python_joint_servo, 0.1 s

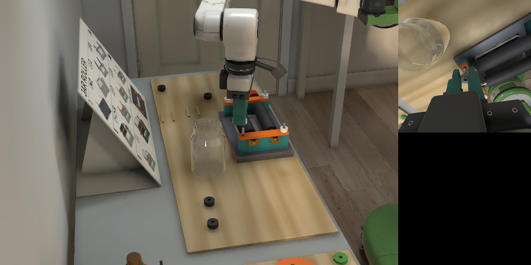R joints 31 96 -92 109 -85 87 -87, 712 166 120, 0 -1 -100, -26 -96 1, 16. Torso joints 324. Base. Camera 884 1283 796, -6 -84 -54, -100 8 -3
arm.servo_j([0.546, 1.668, -1.598, 1.897, -1.489, 1.519, -1.526])
arm.gripper.move(0.016)
torso.move(0.324)
base.move(0.000, 0.000, 0.000)

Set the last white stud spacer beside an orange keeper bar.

arm.servo_j([0.542, 1.651, -1.619, 1.897, -1.512, 1.503, -1.523])
arm.gripper.move(0.009)
